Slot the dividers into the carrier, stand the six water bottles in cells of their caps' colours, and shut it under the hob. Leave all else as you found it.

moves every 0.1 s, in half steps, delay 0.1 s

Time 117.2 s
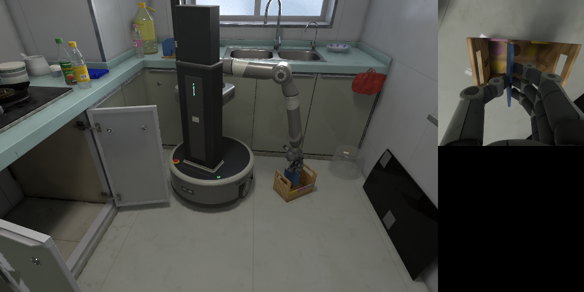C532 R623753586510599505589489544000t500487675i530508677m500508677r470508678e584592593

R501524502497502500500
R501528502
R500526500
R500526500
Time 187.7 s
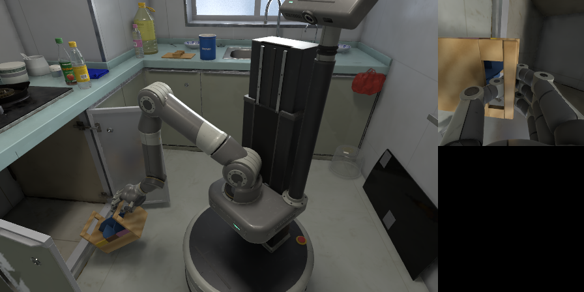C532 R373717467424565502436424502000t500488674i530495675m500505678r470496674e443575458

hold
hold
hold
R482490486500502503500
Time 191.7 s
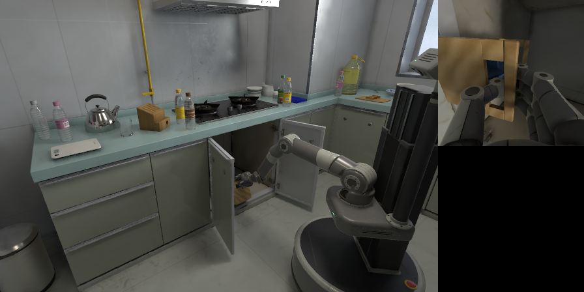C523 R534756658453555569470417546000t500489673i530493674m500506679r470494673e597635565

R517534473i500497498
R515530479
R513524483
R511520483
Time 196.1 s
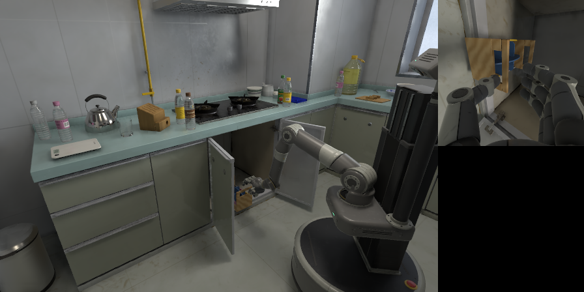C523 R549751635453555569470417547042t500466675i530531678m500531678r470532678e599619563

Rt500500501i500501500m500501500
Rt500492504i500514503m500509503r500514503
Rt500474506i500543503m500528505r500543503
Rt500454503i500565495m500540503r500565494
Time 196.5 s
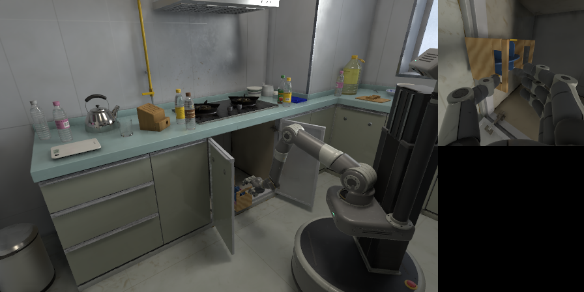C523 R549751635453555569470417547046t500464677i530535679m500534679r470535679e599619563

Rt500451497i500567483m500547497r500567482
Rt500467496i500550477m500534495r500550477
Rt500483496r500526485
Rt500490497i500514489r500513491
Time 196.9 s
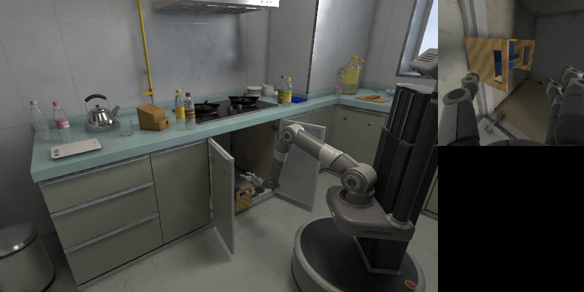C523 R549751635453555569470417547150t500414678i530615664m500587679r470615664e599619563

Rt500495498i500506495r500507495
R502498502t500502499i500504497m500496500
R516484509498502502500t500511499m500488499
R535466518494504504500t500510499m500489499
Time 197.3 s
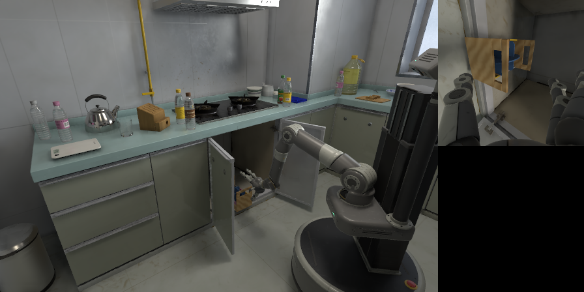C523 R550751635453555569470417547152t500411677i530625657m500587679r470625657e601617563

R557446529492506506500t500509499m500490499
R570432536490508507500t500508499m500489500
R580422538487510509500t500507499m500488500
R584416539487510509500t500507500m500488500
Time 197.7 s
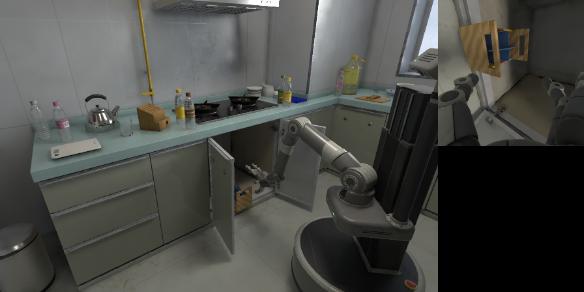C523 R563738642454558567477419554125t500423676i530625656m500572678r470625657e615603565

R582414534487510509500t500507500m500488500
R580412530487512509500t500507500m500488500
R577408528489514509500t500508500m500488500
R573402526489514509500t500509500m500488500
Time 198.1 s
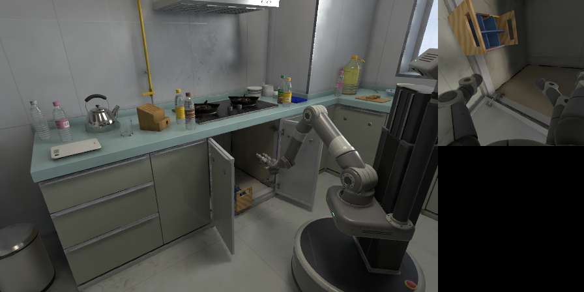C523 R580721649456560566487422562106t500430676i530625657m500558678r470625657e629591564

R567398524490516507500t500509500m500488500
R561394519492520508500t500510500m500488500
R549390515492524506500t500510500m500488500
R541386512492526506500t500510500m500495500
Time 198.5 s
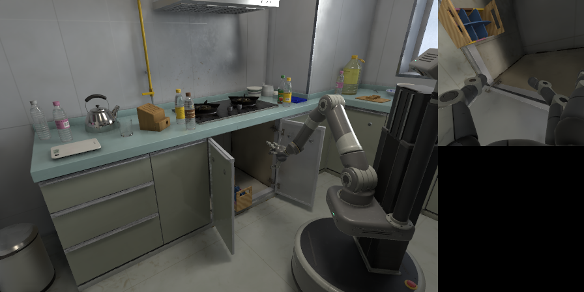C523 R596695655462563568503427569078t500441676i530625657m500542678r470625657e646572550

R531382512494528504500t500509500m500495500
R524384509494530502500t500511500m500496500
R508402506494526502500t500511500
R502422506496522500500t500512500
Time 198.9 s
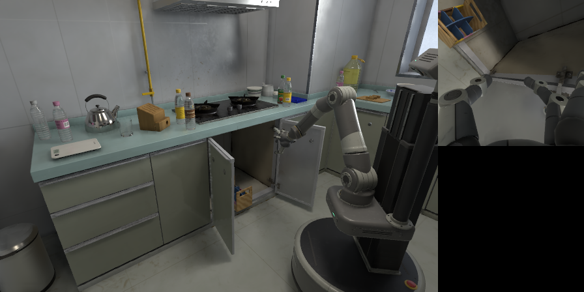C523 R603673657473565571518431570063t500450676i530625657m500536678r470625657e645563536

R500432504496520500500t500502499i500499501m500495499
R496426504498520500500t500502500m500499500e460488456
R496418506496524500500t500503499m500497499e466490458
R492410504496526500500t500512498i500495504m500486497r500497503e472492464
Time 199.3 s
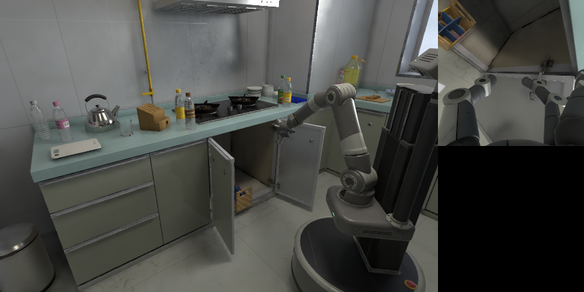C523 R604656657484567572530434568051t500458676i530624657m500532678r470625657e637559525

R488398505496530502500t500501500i500501500m500499500r500499500e474496471
R482386507496536504500t500507499i500497502m500494499r500498502e471502480
R474380505496538506500t500499501i500503498m500509502r500502498
R470378504496538508500
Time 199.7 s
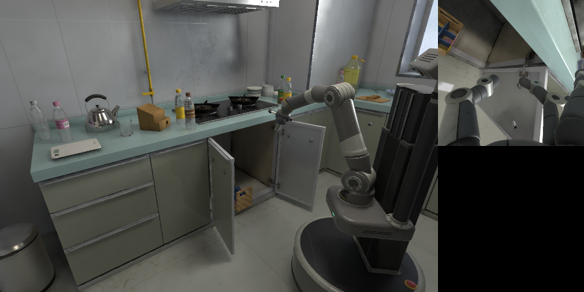C523 R601630658501570571550438560039t500465675i530622659m500526677r470624658e630558518

R466382506499536514500
R462390506503534522500r500503497
R464408506508528528500
R466434504514518531500
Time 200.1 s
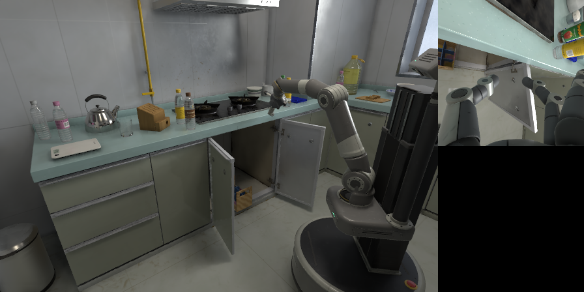C523 R594604659510571569573447544047t500463676i530624658m500534678r470622659e625560520

R472460504518510533500
R478482503520502533500
R486496503519496527500
R492500502515496519500
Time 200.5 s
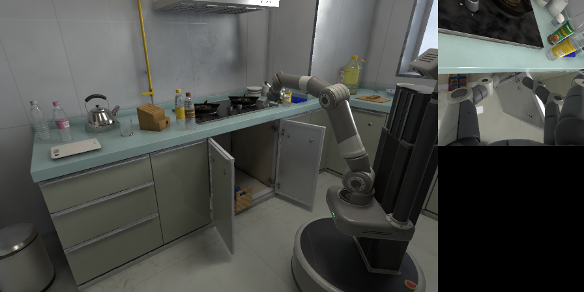C523 R588597660498563578587462533047t500463676i530624658m500534678r470622659e629557515

R494502502507496510500
R496502500
hold
hold
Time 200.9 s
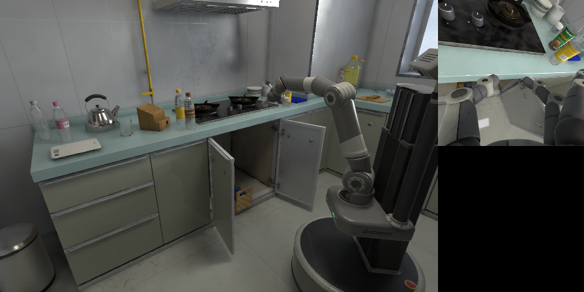C523 R587597660492559580588467533047t500463676i530624658m500534678r470622659e631556514

hold
hold
hold
R500498500
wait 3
B505500495
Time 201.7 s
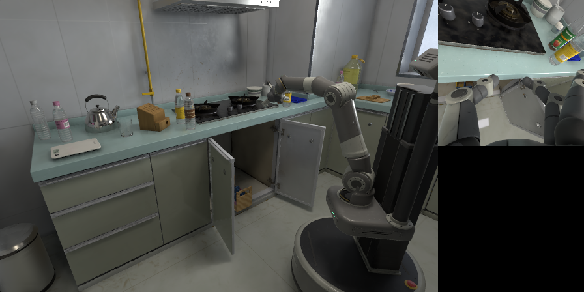C523 R587597660492559580588467533047t500463676i530624658m500534678r470622659e631556514

B517500481
R500502502 B531499463
B543498449
R502500502500502500500 B549497442
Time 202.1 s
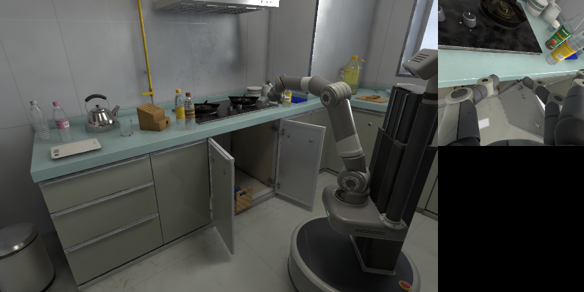C523 R592597669499559581591467526047t500463676i530624658m500534678r470622659e622556520

R500500502 B550497442
B544498449
B534499462
R500498498 B519499477
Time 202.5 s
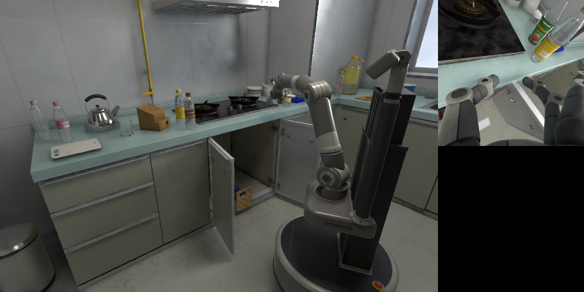C523 R603597685513559580594466510047t500463676i530624658m500534678r470622659e608557533

R498498498
R498498498
hold
R498502500500498500500
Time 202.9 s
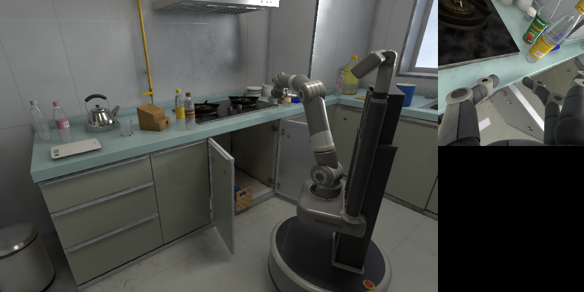C523 R605597687515559580594467507047t500463676i530624658m500534678r470622659e607557534

hold
hold
hold
R500498500
R500492500e500494500
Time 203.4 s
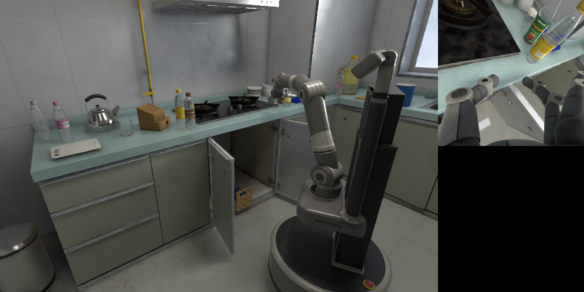C523 R605597687514559580594467508047t500463676i530624658m500534678r470622659e608557534

R500484500e500484500
R500476500e500474500
R500470500e500468500
R500462500e500462500
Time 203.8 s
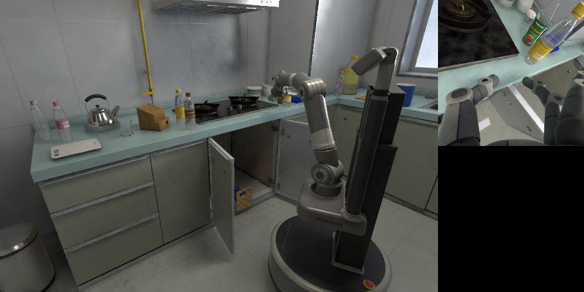C523 R605593687514559580594467508047t500463676i530624658m500534678r470622659e608553534

R500454500e500460500
R500448500e500460500
R500454500e500460500
R500458500e500460500
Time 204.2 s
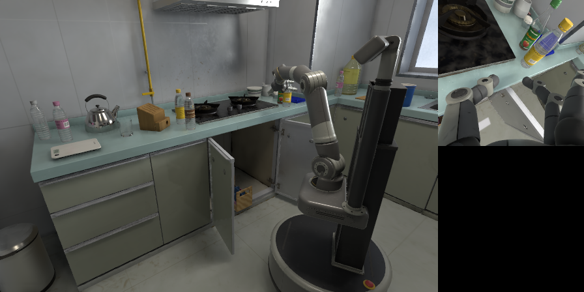C523 R605583687514559580594467508047t500463676i530624658m500534678r470622659e608545534

R500460500e500460500
R500460500e500460500
R500462500e500460500
R500462500e500460500
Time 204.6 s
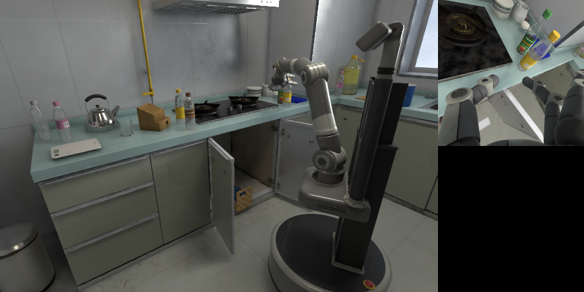C523 R605573687514559580594467508047t500463676i530624658m500534678r470622659e608533534

R500462500e500460500
R500460500e500460500
R500460500e500460500
R500458500e500460500
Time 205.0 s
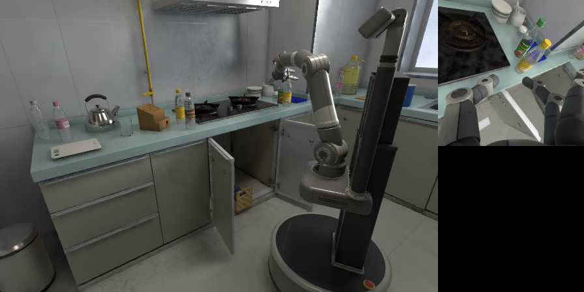C523 R605565687514559580594467508047t500463676i530624658m500534678r470622659e608527534

R500460498e500460498
R502462498e500460498
R500460500e500460500
R500460500e500460500
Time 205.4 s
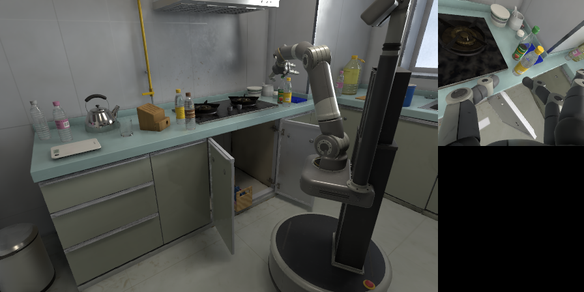C523 R605555687514559580594467508047t500463676i530624658m500534678r470622659e608515534

R500460500e500460500
R500460500e500460500
R500460500e500460500
R500460500e500460500
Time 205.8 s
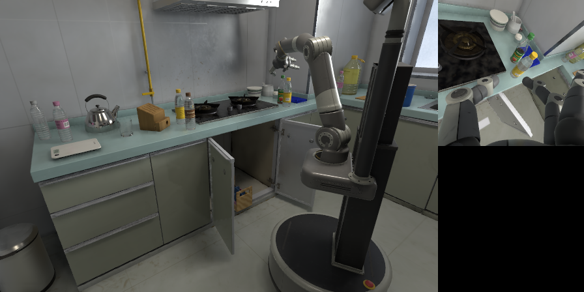C523 R605546687514559580594467508047t500463676i530624658m500534678r470622659e608506534

R500460500e500460500
R500460500e500460500
R500462500e500460500
R500460500e500460500
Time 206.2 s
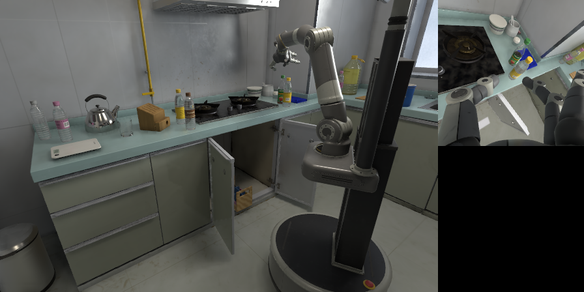C523 R605537687514559580594467508047t500463676i530624658m500534678r470622659e608497534

R500460500e500460500
R500460500e500460500
R500466500e500460500
R500472500e500460500
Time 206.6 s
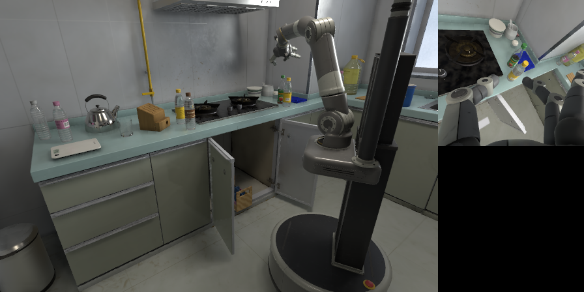C523 R605529687514559580594467508047t500463676i530624658m500534678r470622659e608491534

R500482500e500472500
R500490500e500488500
hold
hold
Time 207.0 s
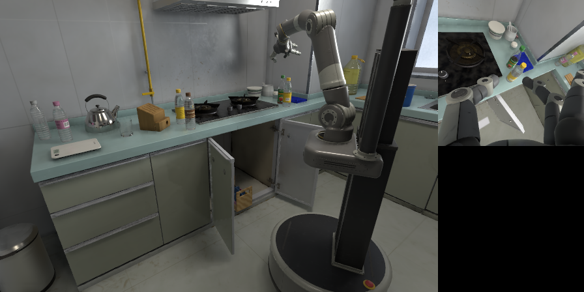C523 R605525687514559580594467508047t500463676i530624658m500534678r470622659e608484534

hold
hold
R509512511502502504500
R521526523503504510500
R532542540507506514500
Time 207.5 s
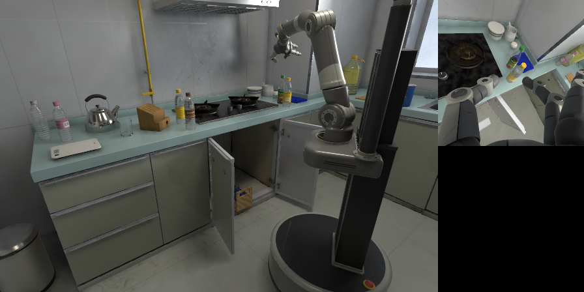C523 R606527688514559580595469507047t500463676i530624658m500534678r470622659e608485534

R541550548507506516500
R551552557505506516500
R561550565503508516500
R566546568499508518500
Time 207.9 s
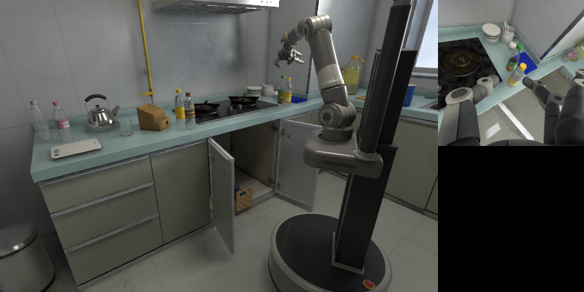C523 R616538700511557581598481501047t500463676i530624658m500534678r470622659e609488543

R566540568495508518500
R563532563493508518500
R551528555491508516500
R532526540493504510500
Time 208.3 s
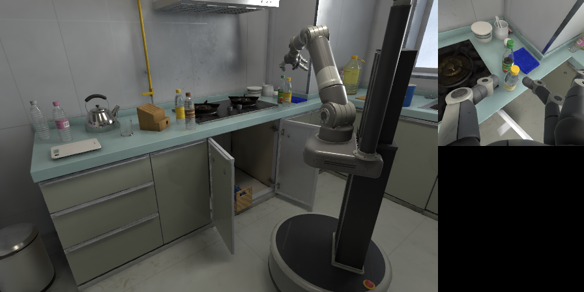C523 R630547715508562578600494494047t500463676i530624658m500534678r470622659e615497560

R513524527498502504500
R503514512
hold
hold
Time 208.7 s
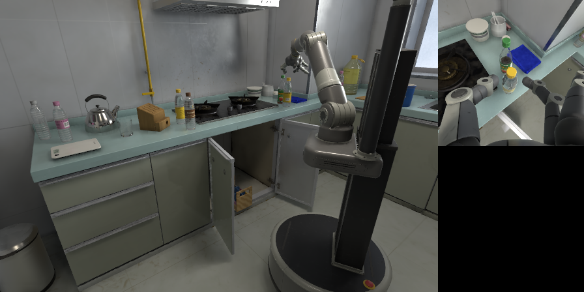C523 R633551720508565576600497493047t500463676i530624658m500534678r470622659e618504569

hold
R501516514
R502530528
R504540536
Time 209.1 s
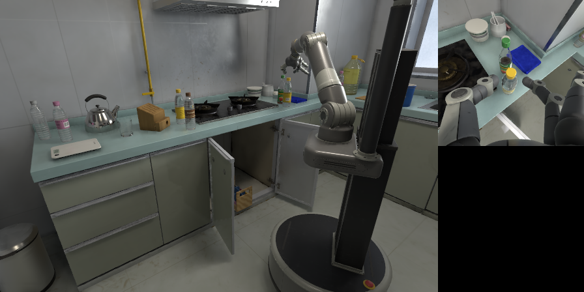C523 R634554723508564576600496493047t500463676i530624658m500534678r470622659e618507572

R504542534
R504536528
R505532524
R503528518502498500500
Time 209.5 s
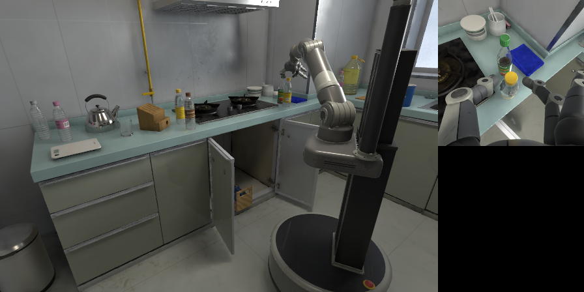C523 R635563729508565576600496493047t500463676i530624658m500534678r470622659e619514579

R501524514
R500514508
hold
hold
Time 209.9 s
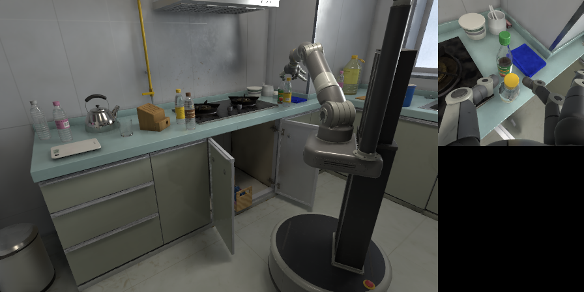C523 R635566732507564577600497494047t500463676i530624658m500534678r470622659e620517580

Rt500504500m500496500r500502498
Rt500505500m500495500
Rt500505500m500495500
Rt500505500m500495500
Rt500505500m500495500
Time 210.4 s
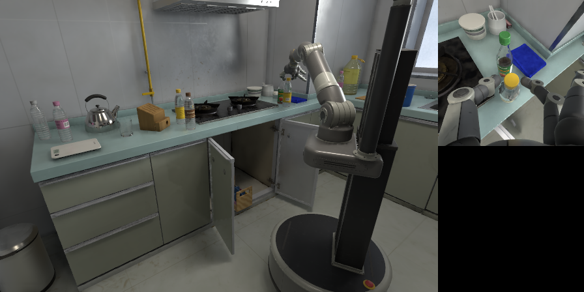C523 R635566732507564577600497494038t500468676i530624658m500529678r470621660e620517580

Rt500505500m500495500
Rt500505500m500495500
Rt500505500m500499500
Rt500501500
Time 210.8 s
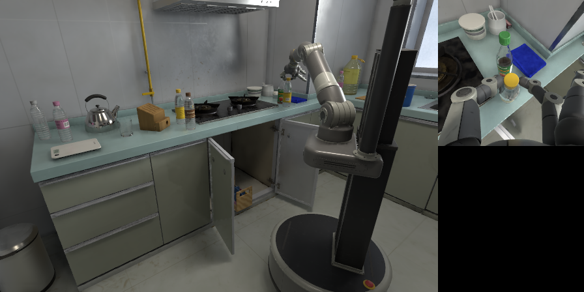C523 R635566732507564577600497494029t500473676i530624658m500525678r470621660e620517580

Rt500508497i500499501m500485495r500502498
Rt500517493i500496504m500470487r500498502
Rt500524490i500492507m500461481r500494505
R500498500t500524490i500491507r500492506
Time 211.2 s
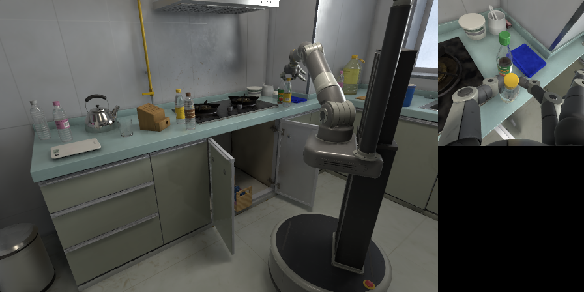C523 R635566732507564577600497494025t500475675i530622659m500523678r470620661e620517580

R500494500i500492506r500492506
R500490500t500524490i500492506r500494505
R500484498i500492505r500493504
R500476496r500496503
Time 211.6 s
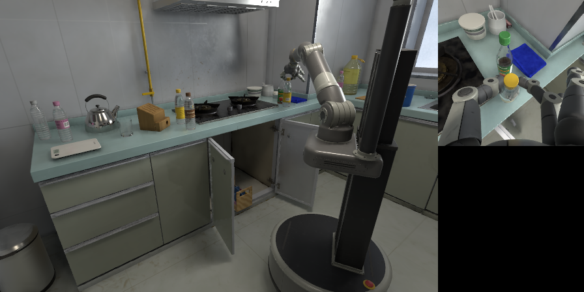C523 R635566732507564576600497494023t500475675i530611668m500522677r470611668e620517580

R497470490
R493466482i500495503
R492464472500498500500i500493504
R488466463498496500500
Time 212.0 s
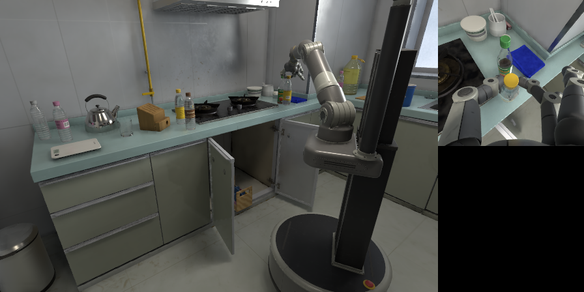C523 R634560729507564577600497494023t500476675i530604672m500522677r470607671e619512577

R485472449498494500500
R480478433498494500500
R476484421498494500500
R475492415496492500500e506440426
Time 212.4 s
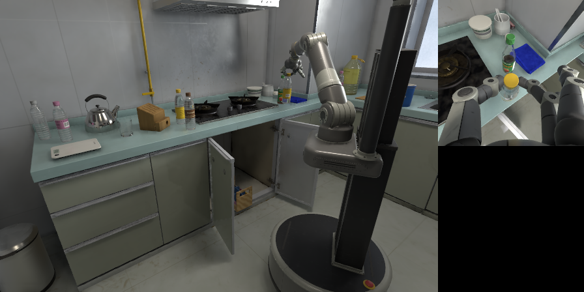C523 R631556719504565576600496497023t500476675i530599675m500522677r470608671e619503568

R471504406494492500500e510444422
R471510400494492500500
R469514398492492500500
R471518402490492499500
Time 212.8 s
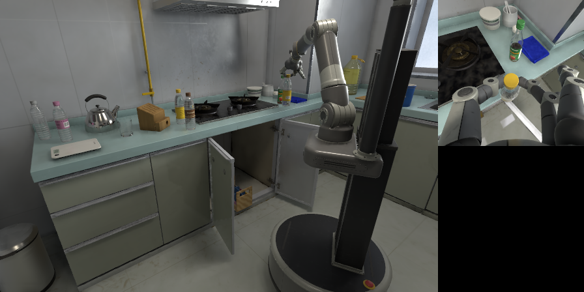C523 R624556698500566575600496504023t500476675i530599675m500522677r470608671e620490550

R473520412492492500500
R476522421492494500500
R480520433492494500500
R483516445492494500500
